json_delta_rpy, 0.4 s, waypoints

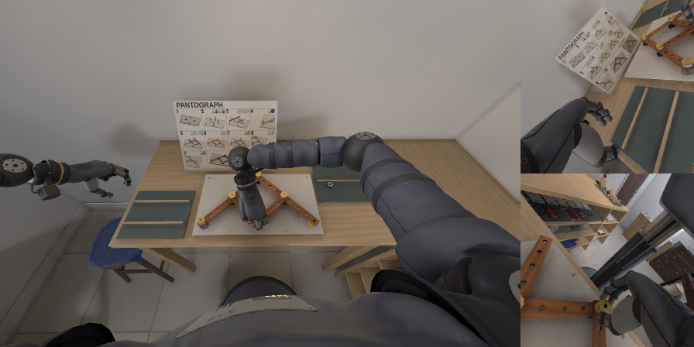R 360 -38 78, 0 0 -100, -98 -17 0, 17, tips 14 30 124, 24 63 125, 5 61 125, -10 43 56, -22 41 51. L 502 413 151, 0 0 -100, -74 68 0, 41, tips 15 -19 124, 24 -75 125, 6 -75 125, -10 -40 65, -21 -39 59. Base. Head -9 53. Camera 124 -10 641, 60 -9 -80, -15 -99 0

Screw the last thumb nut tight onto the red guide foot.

{"right": {"position": {"x": 0.1, "y": 0.1, "z": -5.3}, "rotation": {"roll": 0.0, "pitch": -0.1, "yaw": -0.2}, "grip": 0.02, "thumb": {"thumb_x": 1.5, "thumb_y": 25.8, "thumb_z": -9.9}, "index": {"index_x": -2.7, "index_y": -13.4, "index_z": -4.8}, "middle": {"middle_x": 1.0, "middle_y": -14.0, "middle_z": -7.0}, "ring": {"ring_x": -0.2, "ring_y": 0.3, "ring_z": -0.2}, "little": {"little_x": 0.7, "little_y": -0.8, "little_z": 0.7}}, "left": {"position": {"x": -0.2, "y": 0.0, "z": 0.1}, "thumb": {"thumb_x": 0.1, "thumb_y": 0.2, "thumb_z": 0.0}, "index": {"index_x": 0.0, "index_y": -0.3, "index_z": 0.0}, "middle": {"middle_x": 0.0, "middle_y": -0.1, "middle_z": 0.0}, "ring": {"ring_x": 0.0, "ring_y": 0.0, "ring_z": -0.3}, "little": {"little_x": -0.4, "little_y": -0.7, "little_z": -0.7}}}
